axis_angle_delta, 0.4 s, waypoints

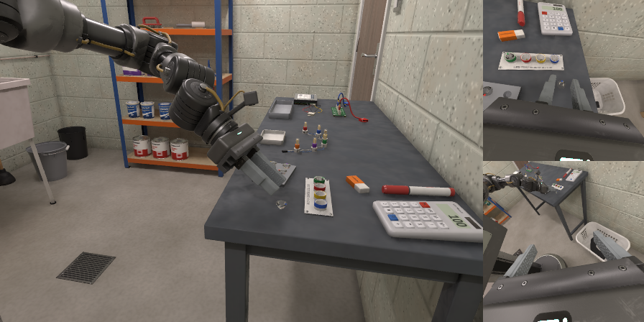R 512 -28 314, -18 81 -56, 98 15 -9, 110. L 330 635 49, 68 42 -60, 52 -85 0, 30. Camera 720 305 298, -77 51 -38, 55 84 1

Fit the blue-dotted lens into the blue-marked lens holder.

right position: 0.0 0.0 0.0
left position: 1.1 0.5 -2.1; rotation: -0.92 0.38 -0.08 0.2; gripper: 2.8
